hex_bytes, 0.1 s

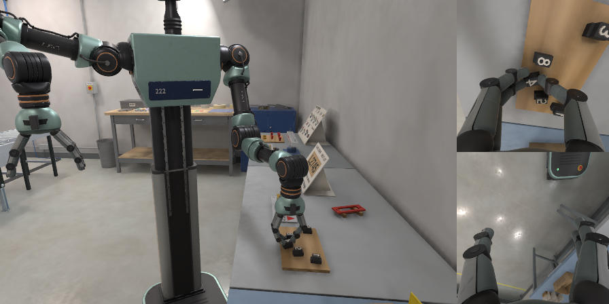R -447 216 652, 0 100 0, 92 0 38, 126, tips 0 -75 146, 12 74 147, -12 74 147. L 181 497 769, 0 100 0, 100 0 4, 15, tips 0 16 145, 12 -13 146, -12 -18 147. Base. Camera 534, 0 27 96, 100 1 0

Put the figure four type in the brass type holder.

800800800800800800000800800800800800800800800800800800800800800800FFF8007F37F88008008008007FE7F4800800800
